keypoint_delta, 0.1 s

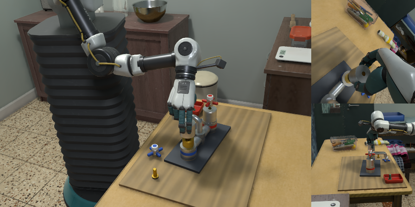R 61 540 796, -1 100 1, -24 1 -97, 41, tips 15 18 124, 24 73 125, 6 74 125, -10 42 57, -22 41 51. Base. Camera 682, -3 50 87, 100 7 0

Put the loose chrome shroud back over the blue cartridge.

R500505500497500485505500514t500515497i499492498m501492497r500500500l501499501 B500500500
